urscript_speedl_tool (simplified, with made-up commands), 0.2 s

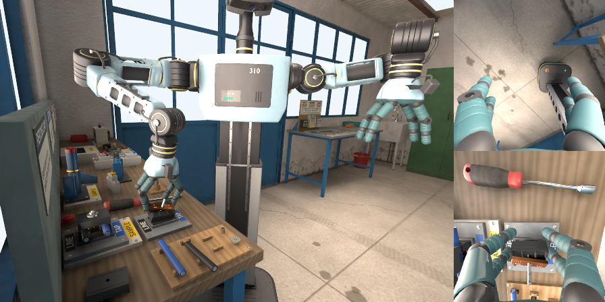R -180 272 567, -17 98 7, 80 9 59, 37, tips 19 -27 131, 19 27 131, -19 35 132, -19 -36 132. L 401 74 536, 0 100 0, -100 0 5, 112, tips 19 66 131, 19 -66 131, -19 -66 131, -19 66 131. Base. Camera 327, 1 22 98, 100 -3 0

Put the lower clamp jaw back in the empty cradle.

right: speedl(in_tool([0.004, 0.016, 0.007, 0.00, 0.00, 0.00]), a=5)
right: rq_move(169)
right: set_thumb([0.000, 0.000, 0.000])
right: set_index([0.000, 0.000, 0.000])
right: set_middle([0.000, 0.000, 0.000])
right: set_ring([0.000, 0.000, 0.000])
left: speedl(in_tool([0.000, 0.000, 0.000, 0.00, 0.00, 0.00]), a=5)
left: rq_move(0)
left: set_thumb([0.000, 0.000, 0.000])
left: set_index([0.000, 0.000, 0.000])
left: set_middle([0.000, 0.000, 0.000])
left: set_ring([0.000, 0.000, 0.000])
set_base([0.000, 0.000, 0.00])
